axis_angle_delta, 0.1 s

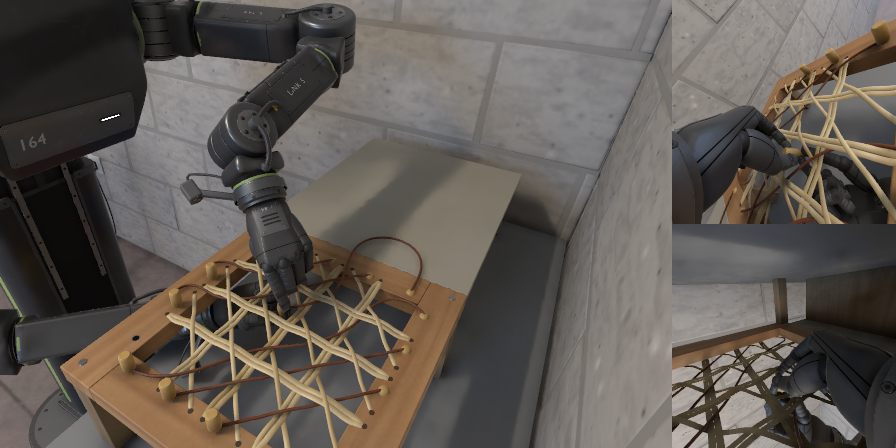R 501 -30 872, 70 -30 65, 55 80 -23, 0, tips 13 33 104, 14 47 106, 5 38 53, -8 35 47, -18 35 43. L 506 -27 903, 19 1 -98, -77 62 -15, 3, tips 13 -29 105, 13 -50 105, 6 -38 53, -9 -36 47, -18 -35 43. Base. Camera 731 -315 1261, -39 73 -56, 87 49 3

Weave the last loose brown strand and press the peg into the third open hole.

right position: 0.0 0.0 0.0; thumb: 0.2 0.8 -0.3; index: 0.2 -0.9 -0.3; middle: 0.0 0.0 0.0; ring: -0.1 0.1 0.0; little: 0.0 0.0 0.0
left position: 0.0 0.0 0.0; gripper: 0.2; thumb: 0.0 0.1 0.0; index: 0.0 -0.1 0.0; middle: 0.0 0.1 0.1; ring: 0.0 0.0 0.0; little: 0.0 0.0 0.0
base: 0.0 0.0 0.0
